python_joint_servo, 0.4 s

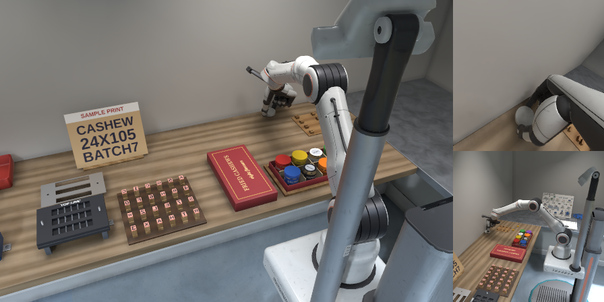R joints 8 44 74 -49 39 74, 854 -162 35, 22 13 -97, 51 -86 1, 32, tips 21 28 177, 21 101 178, 9 62 98, -14 58 88, -30 57 79. Torso joints 443. Camera -435 537 914, 74 -29 -61, -35 -93 1
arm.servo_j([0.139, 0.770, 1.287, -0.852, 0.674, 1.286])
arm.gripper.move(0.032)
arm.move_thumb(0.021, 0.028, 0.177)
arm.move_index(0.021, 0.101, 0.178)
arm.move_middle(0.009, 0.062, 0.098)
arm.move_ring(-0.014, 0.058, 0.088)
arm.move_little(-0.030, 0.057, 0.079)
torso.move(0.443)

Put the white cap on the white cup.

arm.servo_j([0.181, 0.518, 1.575, -0.771, 0.561, 1.186])
arm.gripper.move(0.017)
arm.move_thumb(0.021, 0.034, 0.176)
arm.move_index(0.021, 0.096, 0.178)
arm.move_ring(-0.014, 0.058, 0.087)
